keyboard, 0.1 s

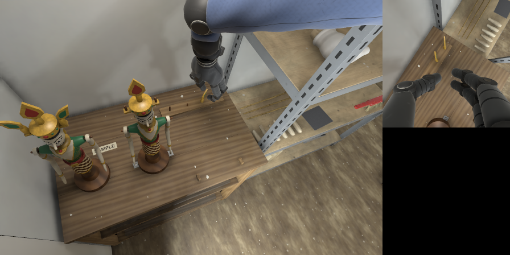R 116 625 515, 17 97 19, 77 -1 -63, 21, tips 0 -23 177, 15 21 178, -15 21 178. Base. Camera 801, 8 87 49, 100 -9 0

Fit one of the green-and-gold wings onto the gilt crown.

> f16 w16 q1 x1
